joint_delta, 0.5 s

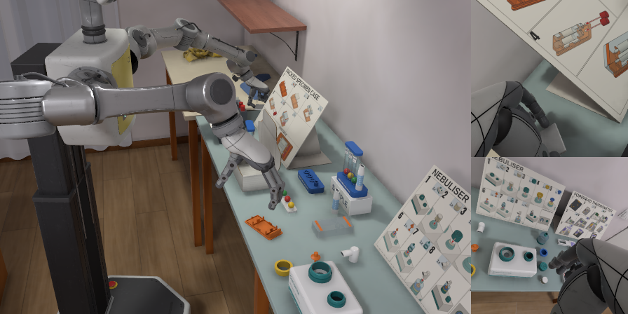R joints 66 111 -62 130 85 -65 58, 496 -478 384, -17 5 -98, 95 -26 -17, 104, tips 9 -10 133, 25 112 135, 6 113 135, -11 113 131. L joints 37 79 -66 51 141 -35 -57, 541 759 48, 0 0 -100, -99 14 0, 22, tips 15 -24 123, 17 -77 123, 7 -48 69, -11 -46 62. Torso joints 793. Base. Camera 500 -1386 965, -3 88 -48, 100 3 0

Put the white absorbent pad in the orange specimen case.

R499500499500500501500500t500500500i500500500m500500500r500500500 L535656471706463520607485t500496499i501506499m500500500r500500500
